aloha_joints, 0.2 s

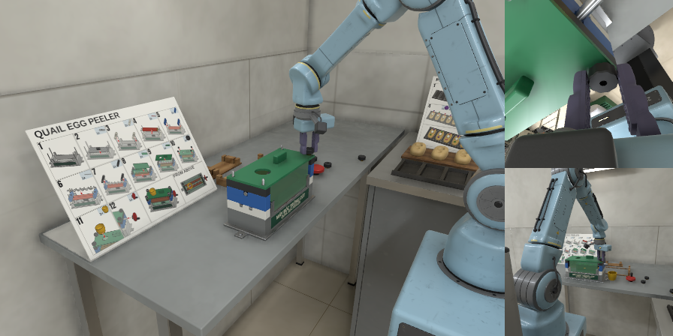R joints 7 23 -4 110 -12 54 3, 507 -85 151, 0 0 -100, -50 -86 0, 25. Torso joints 585. Base. Camera 109 756 474, 52 -77 -38, -83 -56 0
[0.128, 0.396, -0.075, 1.928, -0.217, 0.949, 0.054, 0.34, 0.585, 0.000, 0.000, 0.000]

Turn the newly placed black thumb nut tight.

[0.039, 0.408, -0.200, 1.916, -0.151, 0.957, 0.477, 0.00, 0.586, 0.000, 0.000, 0.000]
